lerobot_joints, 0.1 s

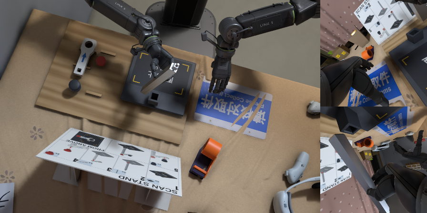R joints 84 56 -93 119 -25 -37 -12, 610 -138 223, 92 -10 38, 24 91 -33, 16, tips 11 25 104, 17 53 106, 3 54 105, -10 42 100, -24 47 92. L joints 114 29 -111 108 69 -68 85, 543 62 118, 0 0 -100, -100 0 0, 81, tips 13 10 103, 18 -89 104, 3 -90 105, -11 -90 102, -24 -88 86. Torso joints 546. Base. Camera 1013 -186 1164, -31 6 -95, -8 99 9
{"right_j1.pos": 83.6, "right_j2.pos": 56.2, "right_j3.pos": -93.0, "right_j4.pos": 119.4, "right_j5.pos": -25.1, "right_j6.pos": -37.4, "right_j7.pos": -12.4, "right_grip.pos": 20, "right_thumb_x.pos": 11.4, "right_thumb_y.pos": 25.1, "right_thumb_z.pos": 104.0, "right_index_x.pos": 17.0, "right_index_y.pos": 53.3, "right_index_z.pos": 105.8, "right_middle_x.pos": 3.0, "right_middle_y.pos": 53.7, "right_middle_z.pos": 105.4, "right_ring_x.pos": -10.2, "right_ring_y.pos": 42.3, "right_ring_z.pos": 100.2, "right_little_x.pos": -23.6, "right_little_y.pos": 47.5, "right_little_z.pos": 91.9, "left_j1.pos": 114.1, "left_j2.pos": 29.4, "left_j3.pos": -111.5, "left_j4.pos": 108.0, "left_j5.pos": 69.3, "left_j6.pos": -67.9, "left_j7.pos": 84.9, "left_grip.pos": 100, "left_thumb_x.pos": 12.7, "left_thumb_y.pos": 10.3, "left_thumb_z.pos": 103.3, "left_index_x.pos": 17.7, "left_index_y.pos": -89.0, "left_index_z.pos": 104.3, "left_middle_x.pos": 3.3, "left_middle_y.pos": -89.5, "left_middle_z.pos": 105.2, "left_ring_x.pos": -10.5, "left_ring_y.pos": -90.1, "left_ring_z.pos": 102.1, "left_little_x.pos": -23.7, "left_little_y.pos": -87.9, "left_little_z.pos": 85.7, "t1.pos": 545.8, "forward.pos": 0.0, "left.pos": 0.0, "turn_left.pos": 0.0}

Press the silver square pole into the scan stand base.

{"right_j1.pos": 83.7, "right_j2.pos": 56.2, "right_j3.pos": -93.2, "right_j4.pos": 119.3, "right_j5.pos": -25.0, "right_j6.pos": -37.3, "right_j7.pos": -12.8, "right_grip.pos": 1, "right_thumb_x.pos": 16.4, "right_thumb_y.pos": 57.1, "right_thumb_z.pos": 89.0, "right_index_x.pos": 16.5, "right_index_y.pos": 28.7, "right_index_z.pos": 94.6, "right_middle_x.pos": 3.9, "right_middle_y.pos": 40.8, "right_middle_z.pos": 99.5, "right_ring_x.pos": -10.2, "right_ring_y.pos": 43.1, "right_ring_z.pos": 100.3, "right_little_x.pos": -23.5, "right_little_y.pos": 47.5, "right_little_z.pos": 91.9, "left_j1.pos": 114.1, "left_j2.pos": 29.4, "left_j3.pos": -111.5, "left_j4.pos": 108.0, "left_j5.pos": 69.3, "left_j6.pos": -67.9, "left_j7.pos": 84.9, "left_grip.pos": 100, "left_thumb_x.pos": 12.7, "left_thumb_y.pos": 10.3, "left_thumb_z.pos": 103.3, "left_index_x.pos": 17.7, "left_index_y.pos": -89.0, "left_index_z.pos": 104.3, "left_middle_x.pos": 3.3, "left_middle_y.pos": -89.5, "left_middle_z.pos": 105.2, "left_ring_x.pos": -10.5, "left_ring_y.pos": -90.1, "left_ring_z.pos": 102.1, "left_little_x.pos": -23.7, "left_little_y.pos": -87.9, "left_little_z.pos": 85.7, "t1.pos": 545.8, "forward.pos": -0.1, "left.pos": -0.2, "turn_left.pos": 0.0}
